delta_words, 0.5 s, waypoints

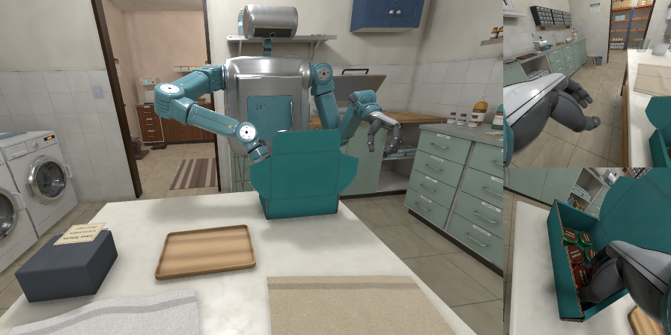R 75 353 670, 2 100 3, 79 0 -62, 30, tips 15 15 124, 15 76 125, 6 45 63. L 403 209 695, -37 79 -50, -73 8 68, 32, tips 15 -23 125, 21 -70 125, 4 -70 125. Base. Camera 384, -1 35 94, 100 2 0

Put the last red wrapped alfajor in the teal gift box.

R left 1 down 7 tipaway 0 close 14t499500500i500499500m500500500 L right 0 close 1i500501500m500500500
